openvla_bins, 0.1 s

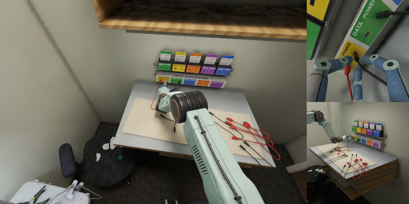R 91 -134 966, 15 -65 74, -1 75 66, 26, tips 0 -21 146, 18 9 146, -19 11 147. Base. Head 8 50. Camera 1554, 0 -64 -77

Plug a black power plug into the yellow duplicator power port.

128 128 128 128 128 128 51 128 128 129 128 129 129 130 127 128 128 128 128 128 128
